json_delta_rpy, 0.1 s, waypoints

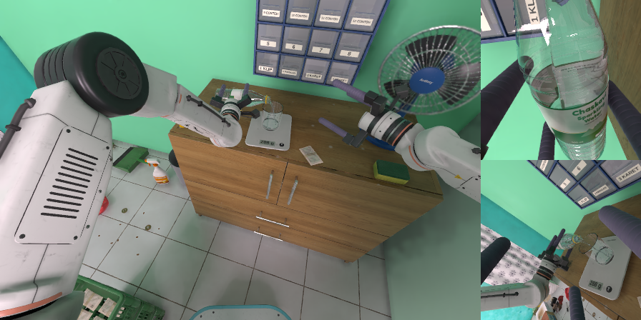R 639 -280 249, 82 57 -3, 57 -82 -6, 116. L 864 3 137, 99 -14 -2, -4 -11 -99, 89. Camera 134 -4 583, 65 -1 -76, -1 -100 0

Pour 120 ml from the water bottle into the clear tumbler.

{"right": {"position": {"x": -0.5, "y": 0.4, "z": -0.4}, "rotation": {"roll": -0.3, "pitch": 0.1, "yaw": 0.8}}, "left": {"position": {"x": 0.5, "y": 0.3, "z": 2.4}, "rotation": {"roll": -0.1, "pitch": 0.0, "yaw": 0.0}}}
